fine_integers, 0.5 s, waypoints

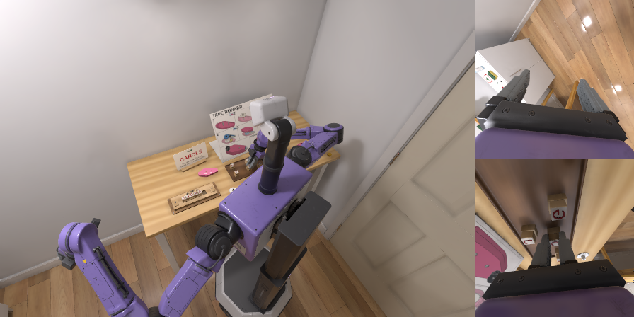R 340 -288 40, 10 38 -92, -97 26 0, 19. L 359 588 285, 26 31 -91, -88 -32 -36, 94. Base. Camera -181 445 1142, 42 -50 -76, -73 -68 4
34037,-28789,3974,-17071,22223,3482,1941,35853,58849,28529,-22628,15182,-642,9400,0,0,0

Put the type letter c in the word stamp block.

34068,-28788,7790,-17072,22223,3489,40,35867,58847,28527,-22628,15182,-640,9400,-14,1,4
